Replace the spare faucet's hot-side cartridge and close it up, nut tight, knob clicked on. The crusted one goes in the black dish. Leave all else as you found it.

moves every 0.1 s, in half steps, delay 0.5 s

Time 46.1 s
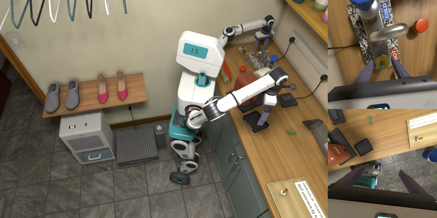C553 R611745420500600500477500403128e545708400 L677809619500600500401500487066e605755604

L500500500500606500500e503496499
L500500500500604500500
L501498498500604500500
L500500500500606500500
L500500500500606500500
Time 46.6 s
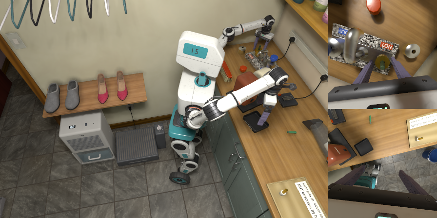C553 R611745420500600500477500403128e545708400 L677809620500600500436500577066e605756605

L500500500500604500500
L500500500500604500500
L500500500500604500500
L500500500499606502500e503496495
L500500500499606502500
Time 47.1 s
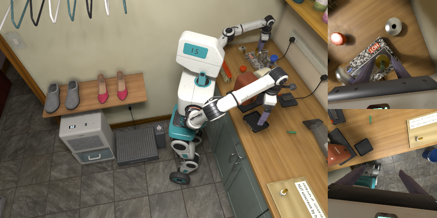C553 R611745420500600500477500403128e545708400 L677809619500600500531500595066e605757605

L500500500500604500500
L500500500500604500500
L500500500500606500500
L502500501500606500500
L500500500500598500460
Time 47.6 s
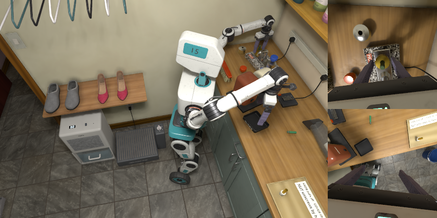C553 R611745420500600500477500403128e545708400 L677809620500600500597500524066e605757605

L500500500500566500460
L500500500500526500460
L500500500500468500460e498492499
L500500500500418500490
L500500500500396500490
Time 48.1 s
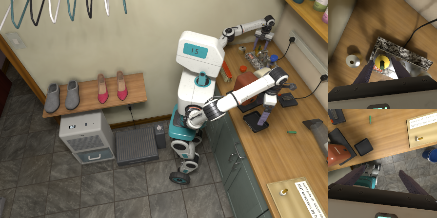C553 R611745420500600500477500403128e545708400 L677809620500600500572500431066e605758605

L500500500500392500490
L500498500500392500500
L500498500500392500500
L500498500500394500500
L500498500500394500500
